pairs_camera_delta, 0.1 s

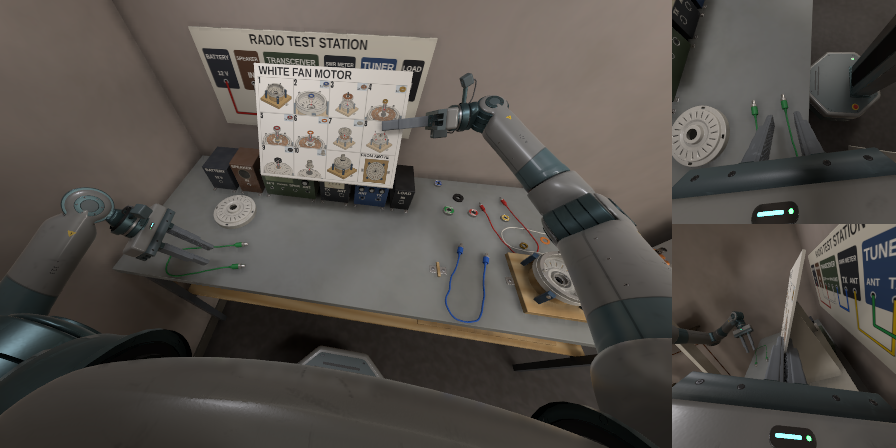R 139 -273 622, -99 4 16, 13 -40 91, 3. L -374 85 641, 51 48 71, 6 81 -59, 37. Base. Camera 663, 0 -59 -81

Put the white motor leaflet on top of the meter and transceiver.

R: position x=-20 y=-37 z=+44 rotation rx=+0.4 ry=-0.4 rz=+1.0 grip=-2 | L: position x=+0 y=+0 z=+0 | base forward=+0 left=+0 turn_left=+0.0
